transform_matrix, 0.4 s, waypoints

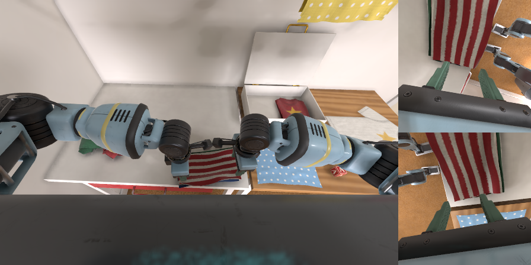R 368 -136 220, 4 0 -100, 100 7 4, 60. L 351 56 218, 4 0 -100, -100 -7 -4, 60. Base. Head 0 55. Camera 144 0 737, 57 0 -82, 0 -100 0
right matrix: -0.073 0.997 0.035 0.368 0.997 0.073 0.001 -0.136 -0.002 0.035 -0.999 0.220; gripper: 0.060
left matrix: 0.071 -0.997 0.036 0.351 -0.997 -0.071 -0.003 0.056 0.006 -0.036 -0.999 0.218; gripper: 0.060
base: 0.000 0.000 0.000
head: 0.000 0.959

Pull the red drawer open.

right matrix: -0.074 0.997 0.032 0.368 0.997 0.074 -0.001 -0.136 -0.004 0.032 -0.999 0.221
left matrix: 0.072 -0.997 0.041 0.351 -0.997 -0.072 -0.002 0.056 0.005 -0.041 -0.999 0.220
head: 0.000 0.957
